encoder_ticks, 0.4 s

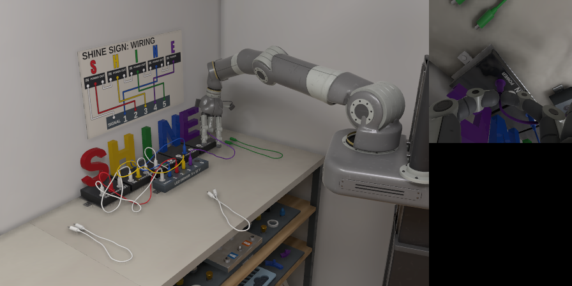R joints 29 80 -29 35 20 80 164, 714 -434 63, 18 11 -98, -54 84 0, 1, tips 0 -14 158, 30 125 157, 0 10 160, -30 125 157. Torso joints 876. Base. Camera 57 1248 804, 31 -86 -40, -94 -34 -1
2378,2953,1719,2449,2281,2959,3909,1,0,-14,158,30,125,157,0,10,160,-30,125,157,876,0,0,2048

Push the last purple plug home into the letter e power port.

2384,2979,1719,2423,2281,2959,3916,0,0,9,141,30,113,166,0,-25,130,-30,113,166,876,0,0,2048
